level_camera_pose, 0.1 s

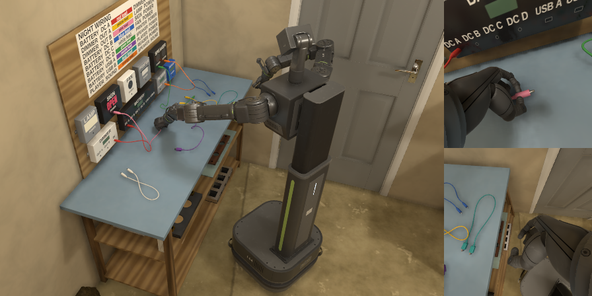R 214 1176 1958, -69 71 -16, 44 58 68, 12, tips 14 22 91, 14 57 92, 5 36 62, -8 34 55, -18 33 50. L -305 1360 1814, 2 93 38, 100 -2 -1, 2, tips 15 -28 91, 19 -47 92, 6 -38 52, -8 -34 48, -18 -34 43. Base. Camera 2120, 2 64 77, 100 -3 0
R553794739431571484544558568012t500500500i500500500m500500500r500500500l500500500 L424840704502593538600498499002t500500500i500500500m500500500r500500500l500500500 B500500500

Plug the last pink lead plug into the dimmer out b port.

Rm500500499l500500499 L424838703503592539600496500000t503489494i499510493r499499499l500499499
